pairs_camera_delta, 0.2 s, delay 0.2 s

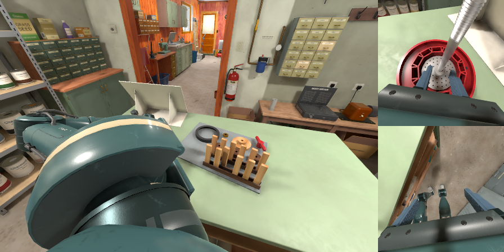R 390 297 114, 0 81 58, 46 52 -72, 110. L -258 40 751, -42 26 87, 80 -34 49, 42. Base. Head 63 35. Camera 1387, 0 -81 -58

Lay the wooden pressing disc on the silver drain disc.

R: position x=+0 y=+0 z=+0 | L: position x=+86 y=-17 z=-14 rotation rx=-2.0 ry=+2.5 rz=-0.3 grip=+21 | base forward=+0 left=+0 turn_left=+0.0
